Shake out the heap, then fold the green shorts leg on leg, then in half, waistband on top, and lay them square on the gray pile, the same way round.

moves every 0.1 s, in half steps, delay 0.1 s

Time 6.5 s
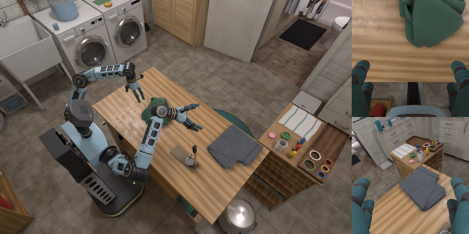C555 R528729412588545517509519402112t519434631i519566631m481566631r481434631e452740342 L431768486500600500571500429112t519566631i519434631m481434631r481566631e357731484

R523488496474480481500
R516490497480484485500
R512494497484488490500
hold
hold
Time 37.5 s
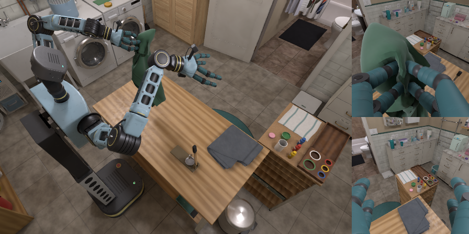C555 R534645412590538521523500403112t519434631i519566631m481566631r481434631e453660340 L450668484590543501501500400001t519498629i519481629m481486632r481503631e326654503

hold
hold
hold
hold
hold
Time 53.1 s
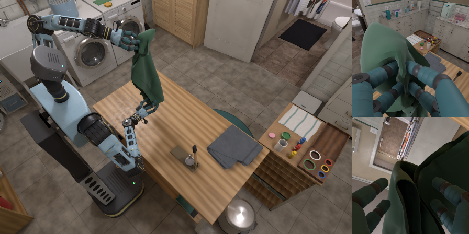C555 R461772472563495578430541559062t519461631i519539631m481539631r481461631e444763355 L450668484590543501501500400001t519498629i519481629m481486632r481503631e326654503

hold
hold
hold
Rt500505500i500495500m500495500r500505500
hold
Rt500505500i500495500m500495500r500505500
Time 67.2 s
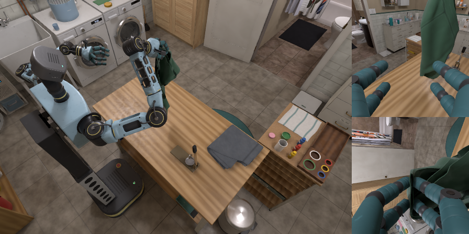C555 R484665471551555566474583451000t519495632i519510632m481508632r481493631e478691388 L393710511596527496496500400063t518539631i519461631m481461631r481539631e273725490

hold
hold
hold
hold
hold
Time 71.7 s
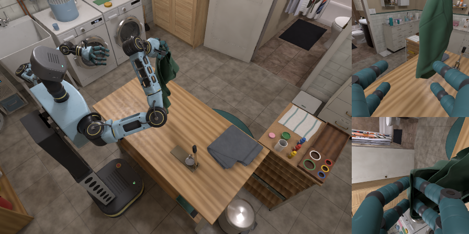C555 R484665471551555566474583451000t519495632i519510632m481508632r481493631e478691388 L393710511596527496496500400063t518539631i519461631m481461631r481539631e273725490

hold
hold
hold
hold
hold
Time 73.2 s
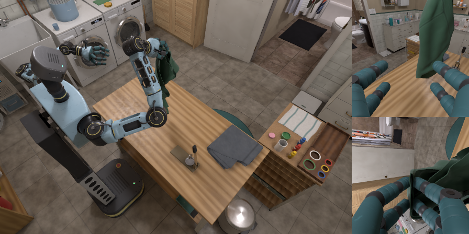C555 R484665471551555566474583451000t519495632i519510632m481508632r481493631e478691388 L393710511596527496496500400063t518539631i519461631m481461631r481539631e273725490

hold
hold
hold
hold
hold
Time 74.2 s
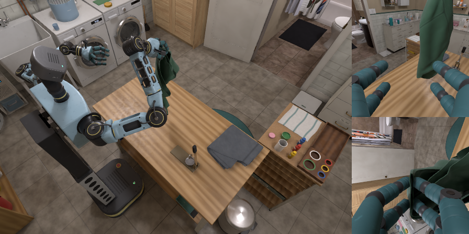C555 R484665471551555566474583451000t519495632i519510632m481508632r481493631e478691388 L393710511596527496496500400063t518539631i519461631m481461631r481539631e273725490

hold
hold
hold
hold
hold
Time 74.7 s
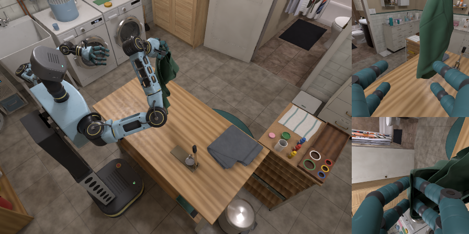C555 R484665471551555566474583451000t519495632i519510632m481508632r481493631e478691388 L393710511596527496496500400063t518539631i519461631m481461631r481539631e273725490

hold
hold
hold
hold
hold
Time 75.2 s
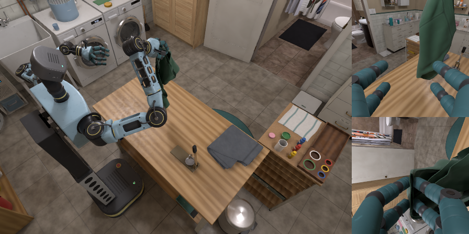C555 R484665471551555566474583451000t519495632i519510632m481508632r481493631e478691388 L393710511596527496496500400063t518539631i519461631m481461631r481539631e273725490

hold
hold
hold
hold
hold
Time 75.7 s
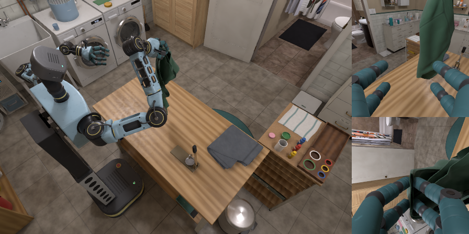C555 R484665471551555566474583451000t519495632i519510632m481508632r481493631e478691388 L393710511596527496496500400063t518539631i519461631m481461631r481539631e273725490

hold
hold
hold
hold
hold
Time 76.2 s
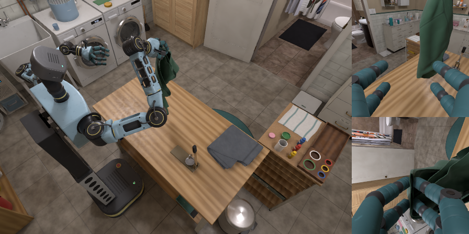C555 R484665471551555566474583451000t519495632i519510632m481508632r481493631e478691388 L393710511596527496496500400063t518539631i519461631m481461631r481539631e273725490

hold
hold
hold
hold
hold
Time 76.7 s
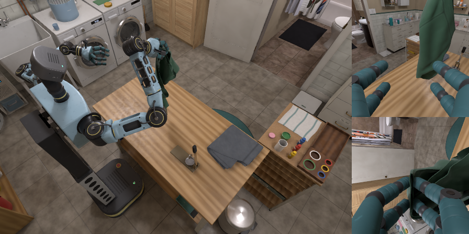C555 R484665471551555566474583451000t519495632i519510632m481508632r481493631e478691388 L393710511596527496496500400063t518539631i519461631m481461631r481539631e273725490

hold
hold
hold
hold
hold
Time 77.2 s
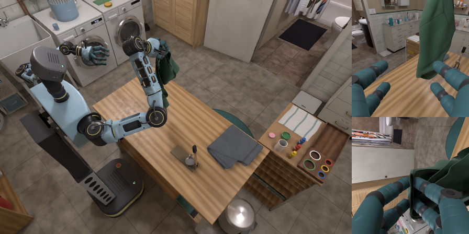C555 R484665471551555566474583451000t519495632i519510632m481508632r481493631e478691388 L393710511596527496496500400063t518539631i519461631m481461631r481539631e273725490

hold
hold
hold
hold
hold
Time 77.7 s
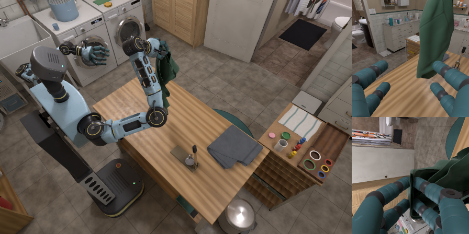C555 R484665471551555566474583451000t519495632i519510632m481508632r481493631e478691388 L393710511596527496496500400063t518539631i519461631m481461631r481539631e273725490

hold
hold
hold
hold
hold
hold
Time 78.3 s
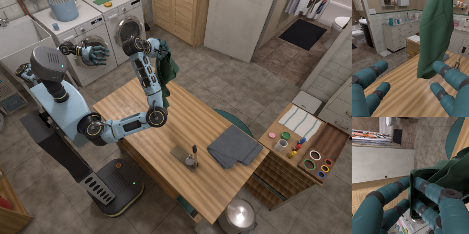C555 R484665471551555566474583451000t519495632i519510632m481508632r481493631e478691388 L393710511596527496496500400063t518539631i519461631m481461631r481539631e273725490

hold
hold
hold
hold
hold
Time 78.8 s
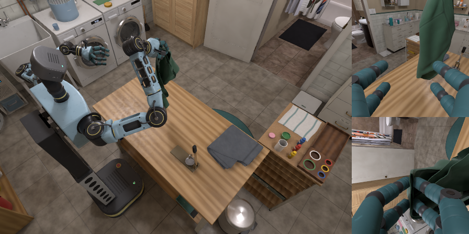C555 R484665471551555566474583451000t519495632i519510632m481508632r481493631e478691388 L393710511596527496496500400063t518539631i519461631m481461631r481539631e273725490

hold
R498498496500502500500
R497500499500504500500
R497500499501508502500
R496502500499510503500
R496504500499512503500
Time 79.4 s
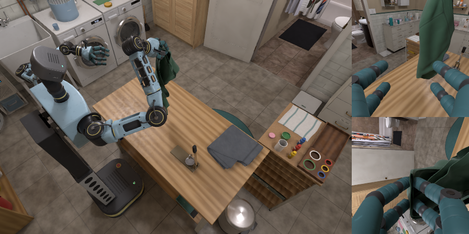C555 R484665472552555565472583452000t519495632i519510632m481508632r481493631e478690388 L393710511596527496496500400063t518539631i519461631m481461631r481539631e273725490

R494504501500514504500e494484507
R492506501500518504500
R492506501499522507500e491474509
R490508502499526507500e487466510
R491508504499528507500e484460509
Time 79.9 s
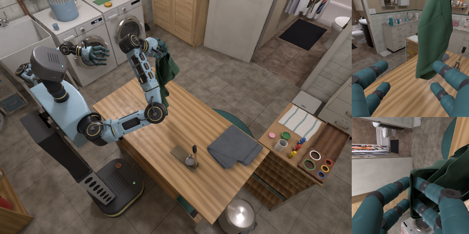C555 R483667472558558558464581455000t519495632i519510632m481508632r481493631e476687390 L393710511596527496496500400063t518539631i519461631m481461631r481539631e273725490

R491510504497528508500e483458510
R491510504498528510500e482460513
R491510504498528510500e480460514
R490510502500530509500e478460514
R490510502500530509500e477462517
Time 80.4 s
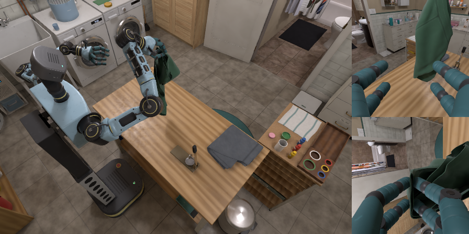C555 R481669474565562544450578462000t519495632i519510632m481508632r481493631e473679392 L393710511596527496496500400063t518539631i519461631m481461631r481539631e273725490

R490510502500530509500e475462518
R491510504500530509500e473464519
R491510504499530507500e470464520
R491510504499528507500e468464521
R491510504497528508500e468466521
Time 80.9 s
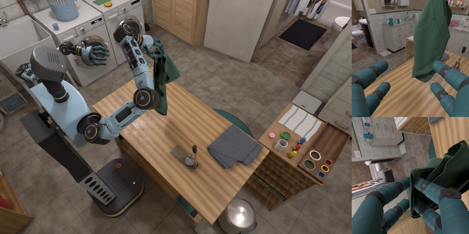C555 R480672475569566529439575473000t519495632i519510632m481508632r481493631e468672396 L393710511596527496496500400063t518539631i519461631m481461631r481539631e273725490

R493510503498528510500e467468524
R493510503500530509500e466470526
R493510503500530509500e464472527
R493510503499530507500e462474528
R493510503499530507500e460476529
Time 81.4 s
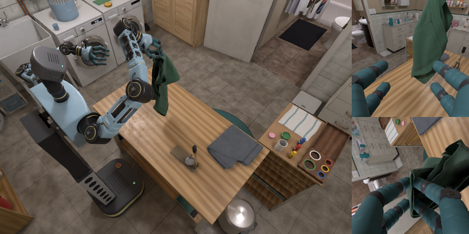C555 R479675477569571513430570486000t519495632i519510632m481508632r481493631e461665400 L393710511596527496496500400063t518539631i519461631m481461631r481539631e273725490

R491510504499528507500e460480529
R491508504500528509500e459482532
R493510503500528509500e458484532
R493510503500530509500e457488535
R493510503499530507500e456492538
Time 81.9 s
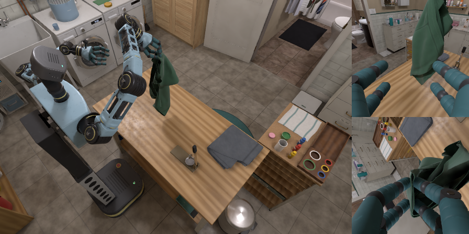C555 R477678478565576497424565501000t519495632i519510632m481509632r481493631e452660408 L393710511596527496496500400063t518539631i519461631m481461631r481539631e273725490

R493510503499530507500e455496540
R493510503499528507500e455500540
R493508503499526507500
R495508502501526506500
R496508502501522506500e465516540
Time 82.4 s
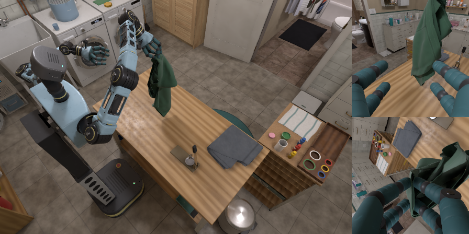C555 R476680479560578484423562514000t519495632i519510632m481509632r481493631e444660414 L393710511596527496496500400063t518539631i519461631m481461631r481539631e273725490

R496508502500520504500e464514536
R496504500500516504500e462512533
R495502498501514502500
R497500497501510502500e471512524
R497500497501508502500
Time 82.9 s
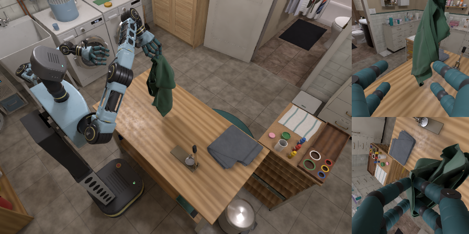C555 R475682480554580476423559524000t518495632i519511633m481509632r481493631e438663421 L393710511596527496496500400063t518539631i519461631m481461631r481539631e273725490

hold
hold
hold
hold
hold
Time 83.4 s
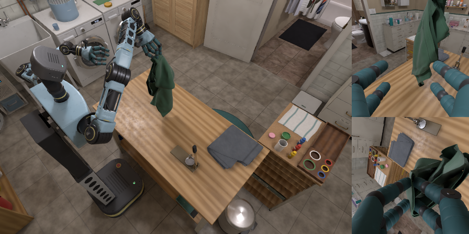C555 R475682481553581474423558526000t518495632i519511633m481509632r481493631e435664423 L393710511596527496496500400063t518539631i519461631m481461631r481539631e273725490

R499498494
R500498491
hold
hold
hold
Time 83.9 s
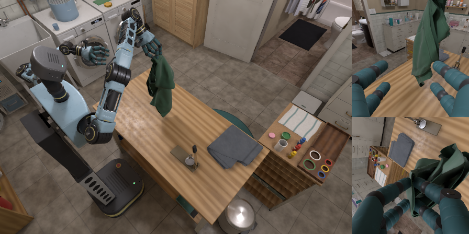C555 R475682480553581475423559526000t518495632i519511633m481509632r481493631e436664422 L393710511596527496496500400063t518539631i519461631m481461631r481539631e273725490

hold
hold
hold
hold
hold
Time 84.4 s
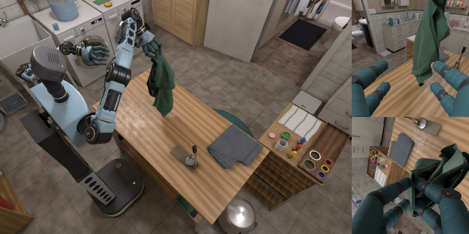C555 R475682480553581475423559526000t518495632i519511633m481509632r481493631e436664422 L393710511596527496496500400063t518539631i519461631m481461631r481539631e273725490

hold
hold
hold
hold
hold
hold
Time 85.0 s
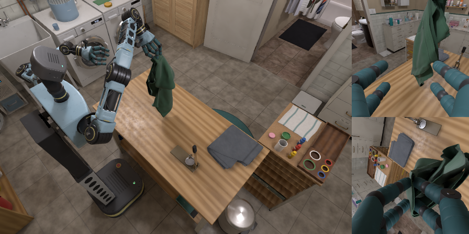C555 R475682480553581475423559526000t518495632i519511633m481509632r481493631e436664422 L393710511596527496496500400063t518539631i519461631m481461631r481539631e273725490

hold
hold
hold
hold
hold
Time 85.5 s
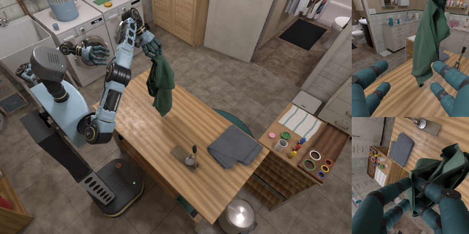C555 R475682480553581475423559526000t518495632i519511633m481509632r481493631e436664422 L393710511596527496496500400063t518539631i519461631m481461631r481539631e273725490

hold
hold
hold
hold
hold
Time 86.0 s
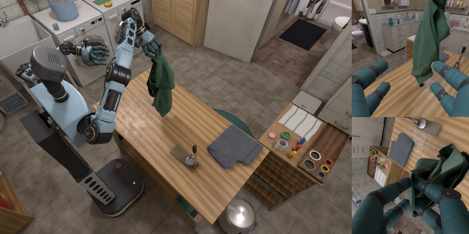C555 R475682480553581475423559526000t518495632i519511633m481509632r481493631e436664422 L393710511596527496496500400063t518539631i519461631m481461631r481539631e273725490

hold
hold
hold
hold
hold
hold
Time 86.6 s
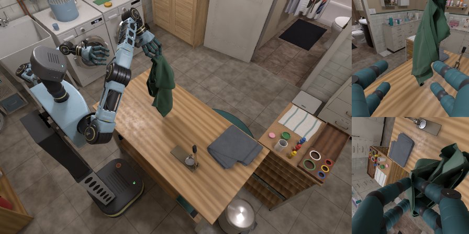C555 R475682480553581475423559526000t518495632i519511633m481509632r481493631e436664422 L393710511596527496496500400063t518539631i519461631m481461631r481539631e273725490

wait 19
L502502495499500503500
L506508493497500508500
L511518491493500519500
L516528491490500526500
R499500494 L521538488486498537500
L525546488486494546500
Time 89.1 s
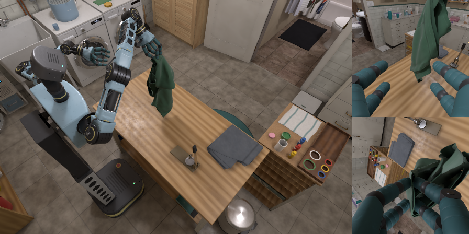C555 R475682480553581475423559526000t518495632i519511633m481509632r481493631e436664423 L394713511594534495496496400063t518539631i519461631m481461631r481539631e274722494

L528550489485488553500
L532554492487480559500
L534554493491472561500
L539552493496464559500
L545546493503456556500
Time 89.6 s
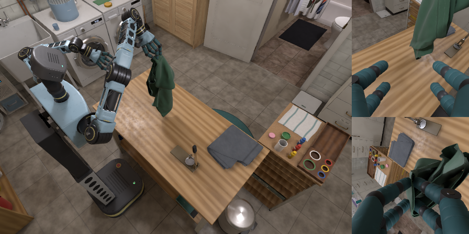C555 R475682480553581475423559526000t518495632i519511633m481509632r481493631e436664422 L400724510576565498509486401063t518539631i519461631m481461631r481539631e283705507

L554538489510450546500
L564528482517446536500e659400546
L574518471523444521500e673412529
L585510455527446507500e684428513
L591504439527448492500e686442494
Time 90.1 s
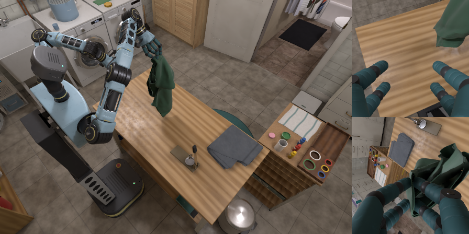C555 R475682480553581475423559526000t518495632i519511633m481509632r481493631e436663422 L410733509547585523544500410063t518539631i519461631m481461631r481540631e312683519

L593502420525454478500e685458477
L592500403522462466500e676472462
L588498390516470458500e665484447
L580498380510476454500e650496438
L567498377504482452500
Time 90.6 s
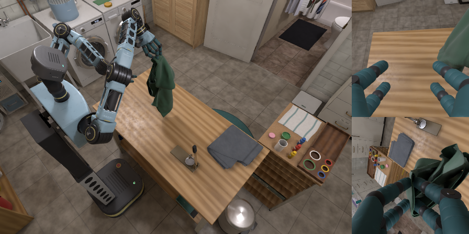C555 R475682480553581474423559526000t518495632i519511633m481509632r481493631e436663422 L431734492547571553572504431063t518539631i519461631m481461631r481540631e355674511

L555498379498488452500
L542500389495492456500
L529500404492496462500
L518500424493498470500
L511500447495500480500
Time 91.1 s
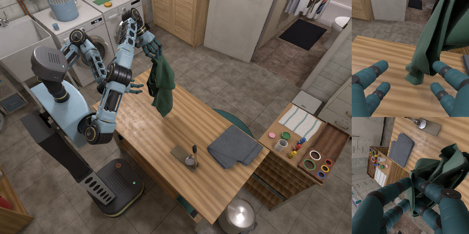C555 R475682480553581475423558526000t518495632i519511633m481509632r481493631e436663422 L441733471560556557576482437063t518539631i519461631m481461631r481540631e371675501

L506500469497500488500
hold
hold
hold
hold
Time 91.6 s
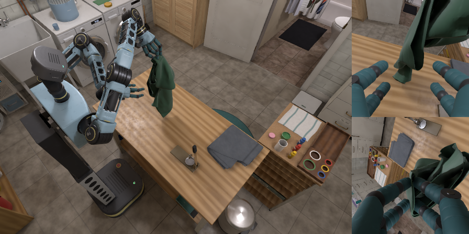C555 R475682480553581475423558526000t518495632i519511633m481509632r481493631e436663422 L443733464565552556574474438063t518539631i519461631m481461631r481540631e376676497

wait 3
L496498500
hold
hold
L497500497
hold
hold
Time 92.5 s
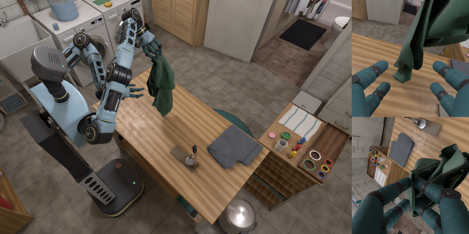C555 R475682480553581475423558526000t518495632i519511633m481509632r481493631e436663422 L442733464565552556574474438063t518539631i519461631m481461631r481540631e376676497

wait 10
L501500497502498499500
L505502496504498498500
L511506495507496497500
L515508493510494493500
L522512495514492492500
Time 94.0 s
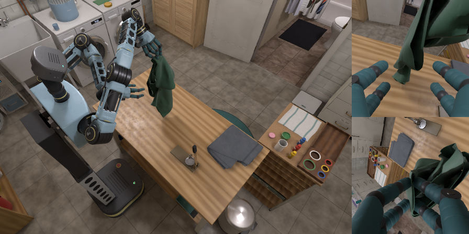C555 R475682480553581475423558526000t518495632i519511633m481509632r481493631e436663422 L444734464564550558575474439063t518539631i519461631m481461631r481540631e378677495

L525514497516492491500
L528518503517490490500
L529518506517490490500
L528518509517490488500
L527518512517490490500
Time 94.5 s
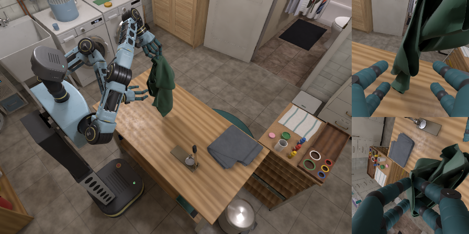C555 R475682480553581475423558526000t518495632i519511633m481509632r481493631e436663422 L449737465563540566577476441063t518539631i519461631m481461631r481540631e384679488

L525518517512494492500
L525516522508496494500
L527516530
L528518538
L527516540
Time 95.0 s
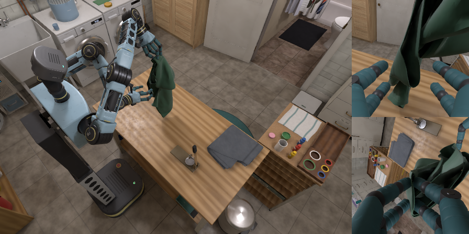C555 R475682480553581475423558526000t518495632i519511633m481509632r481493631e436663422 L455740469562531572579477443063t518539631i519461631m481461631r481540631e387683484

L524514538
L519510531
L513508523
L507504515
hold
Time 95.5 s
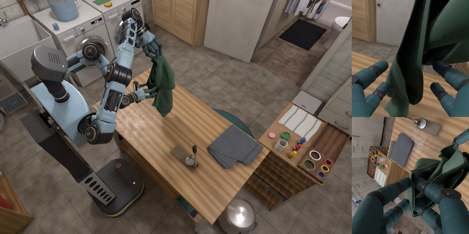C555 R475682480553581475423558526000t518495632i519511633m481509632r481493631e436663422 L461743476562531572579477443063t518539631i519461631m481461631r481540631e387684486

hold
hold
hold
hold
hold
